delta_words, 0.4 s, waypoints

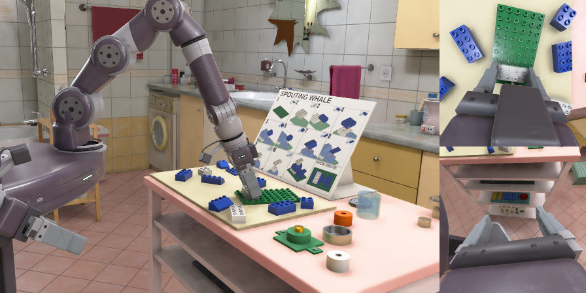R -251 298 677, 59 58 56, 71 -5 -70, 94. L 93 353 1131, 38 92 8, 20 1 -98, 62. Base. Camera 391, 1 21 98, 100 -2 0

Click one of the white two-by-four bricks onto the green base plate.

R right 3 tipaway 0 L right 1 down 2 open 15 B500500500
